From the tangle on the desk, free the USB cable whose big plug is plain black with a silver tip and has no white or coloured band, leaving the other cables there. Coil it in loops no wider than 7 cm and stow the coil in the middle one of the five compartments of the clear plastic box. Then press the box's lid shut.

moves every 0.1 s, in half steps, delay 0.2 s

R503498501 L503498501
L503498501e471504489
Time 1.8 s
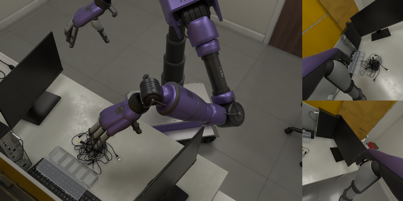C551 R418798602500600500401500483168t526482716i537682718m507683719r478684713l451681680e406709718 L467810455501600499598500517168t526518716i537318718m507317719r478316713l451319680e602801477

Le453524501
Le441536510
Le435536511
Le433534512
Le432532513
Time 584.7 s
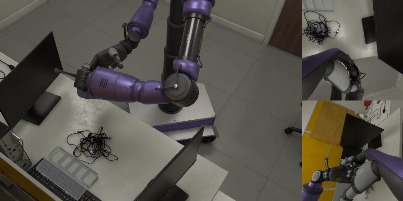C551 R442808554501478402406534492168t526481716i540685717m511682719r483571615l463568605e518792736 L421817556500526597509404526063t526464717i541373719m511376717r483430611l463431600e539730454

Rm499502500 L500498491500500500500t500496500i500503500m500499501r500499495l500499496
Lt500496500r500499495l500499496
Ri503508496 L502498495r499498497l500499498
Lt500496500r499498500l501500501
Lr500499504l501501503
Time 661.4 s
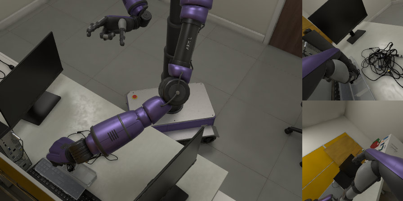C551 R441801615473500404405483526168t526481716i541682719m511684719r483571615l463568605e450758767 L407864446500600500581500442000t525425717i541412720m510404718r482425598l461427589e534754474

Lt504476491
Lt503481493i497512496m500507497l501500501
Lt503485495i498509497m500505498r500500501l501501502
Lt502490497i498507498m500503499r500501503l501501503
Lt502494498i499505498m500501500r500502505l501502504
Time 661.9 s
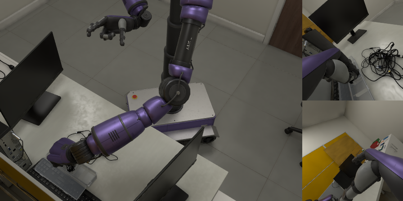C551 R441801615473500404405483526168t526481716i541682719m511684719r483571615l463568605e450758767 L407865447500600500582500443000t525425717i542412720m511404718r482425598l461427589e535754474

Lt501496499i499505498m500499500r500502506l502502505
Lr500502506l501502505
Ll501501504
Lt501494498m500501500r500501503l501500503
Lt501493498
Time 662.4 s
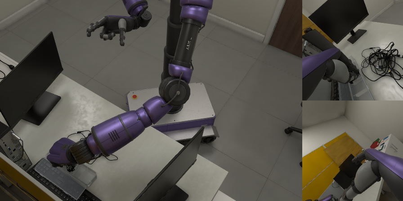C551 R441801615473500404405483526168t526481716i541682719m511684719r483571615l463568605e450758767 L407865447500600500582500443000t526426717i542411720m511403718r483428606l462430596e535755474

Lt501494498
L504498500t501500499i499499499m500499500r500501502l501501502
L504496500t501508500i500491500m500496500r500500504l501502504
L503494498t501512500i499495498m500495501l501502505
L502492499500500500500t501513501i501490500m500495501r500500504l500500503
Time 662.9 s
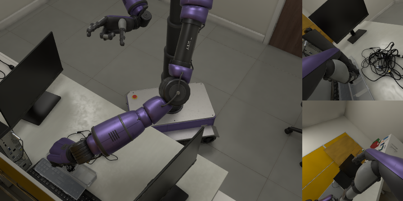C551 R441801615473500404405483526168t526481716i541682719m511684719r483571615l463568605e450758767 L407865447500600500582500443000t526427717i542409719m511403718r483429610l463432600e535754474

L502492499t500511501i500491500r500501503l500499502
L503492501t500507501i500493501
L503486501500502500500t500501500i499496501r500501502
L503482501t500498500r500500501
L503478501500502500500t500497500i500501500
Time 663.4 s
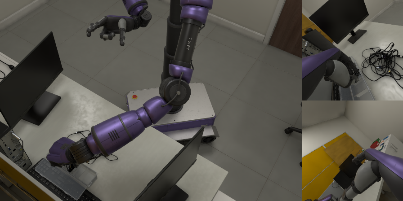C551 R441801615473500404405483526168t526481716i541682719m511684719r483571615l463568605e450758767 L407863447500600500582500442017t526441718i542398719m511398719r483430615l462431604e535754474

L504482500500504500500
L502480499
L502482499500502500500t500499500
hold
hold
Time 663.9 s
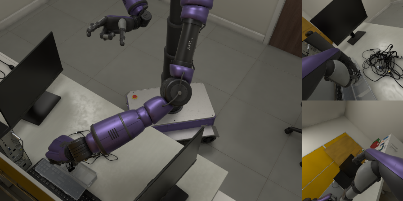C551 R441801615473500404405483526168t526481716i541682719m511684719r483571615l463568605e450758767 L407858447500600500580500440014t526438718i542398719m511398719r483430616l463431604e536753472

hold
hold
L503480498500502500500
L503462496500504500500
L500452491500506500500
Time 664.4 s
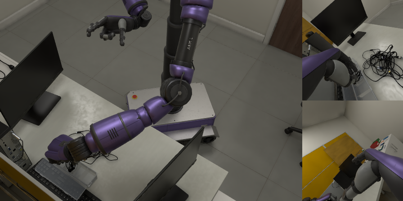C551 R441801615473500404405483526168t526481716i541682719m511684719r483571615l463568605e450758767 L407857446500600500579500439013t526438718i542398719m511398719r483430616l463431604e536752472

L497458490502508499500
L492464482502508499500
L489466476502508499500
L490468478502506499500
L492472482500506500500
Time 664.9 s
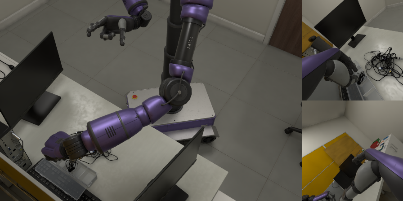C551 R441801615473500404405483526168t526481716i541682719m511684719r483571615l463568605e450758767 L405847443500600500575500434013t526438718i542398719m511398719r483430616l463431604e532747469

L497484490
hold
hold
hold
L505502502t500504500i500496500m500496500
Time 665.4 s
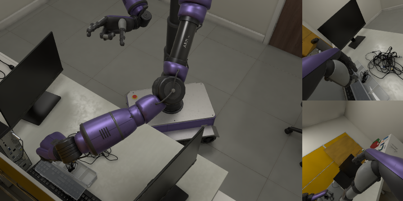C551 R441801615473500404405483526168t526481716i541682719m511684719r483571615l463568605e450758767 L403843440500600501573500431013t526438718i542398719m511398719r483430616l463431604e528745468

L505504502t500513500i500488500m500488500
L504508503t500521500i499483500m500480500
L504506503500500500500t500525500i499482500m500479500
L505506504500502500500t500524500i500478500m500478500
L505506504t500515500i501482500m500484500
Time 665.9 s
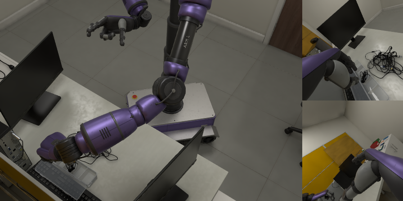C551 R441801615473500404405483526168t526481716i541682719m511684719r483571615l463568605e450758767 L403845440500600501573500431052t526458718i541381719m511378719r483430616l463431604e527745468

L505506504m500491500
L506508503
L505506504
L505506504
L504506503500502500500
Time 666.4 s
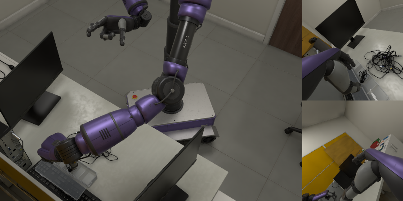C551 R441801615473500404405483526168t526481716i541682719m511684719r483571615l463568605e450758767 L404847441500600500572500431083t526473718i542363719m511363719r483430616l463431604e527746469

L506508503
L505506504
L505506504
L504506503
L505506504
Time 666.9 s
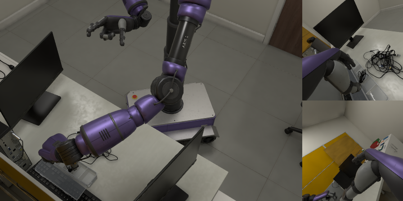C551 R441801615473500404405483526168t526481716i541682719m511684719r483571615l463568605e450758767 L404849442500600501571500430083t526473718i542363719m511363719r483430616l463431604e526747470

L505506504498502501500
L506506503
L505506502
L505506502
hold
